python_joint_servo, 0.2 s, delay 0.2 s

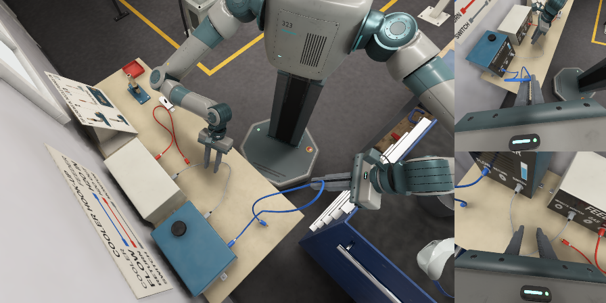R joints 47 39 -68 129 -148 97 75, 548 -169 939, 47 0 -88, -2 -100 0, 35. L joints 64 59 -46 118 -74 79 -27, 534 211 1186, 9 -63 -78, -99 -14 0, 6. Torso joints 821. Base. Camera 819 123 1862, -35 -26 -90, -45 89 -7
right.servo_j([0.816, 0.688, -1.181, 2.250, -2.588, 1.696, 1.313])
right.gripper.move(0.035)
left.servo_j([1.116, 1.037, -0.808, 2.055, -1.298, 1.383, -0.467])
left.gripper.move(0.006)
torso.move(0.821)
base.move(0.000, 0.000, 0.000)

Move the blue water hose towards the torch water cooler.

right.servo_j([0.816, 0.688, -1.181, 2.249, -2.588, 1.696, 1.313])
left.servo_j([0.875, 1.256, -0.820, 2.246, -1.408, 1.176, -0.453])
left.gripper.move(0.000)
